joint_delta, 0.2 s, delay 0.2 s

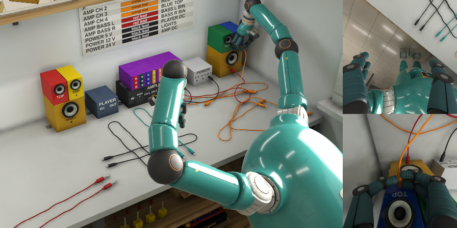R joints 9 121 9 36 120 -93 -96, 417 -737 141, 16 -9 -98, 54 84 1, 3, tips 0 -12 131, 12 8 131, -12 9 132. L joints 157 74 -73 105 -47 113 -14, 370 168 258, 0 0 -100, 0 -100 0, 126, tips 0 75 145, 12 -74 147, -12 -74 147. Torso joints 324. Base. Camera -137 1379 1231, 32 -76 -56, -92 -40 2

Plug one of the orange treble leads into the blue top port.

R520494494509486503504497t500516489i500488492m500486492 L499499499498499500499500 B500500501
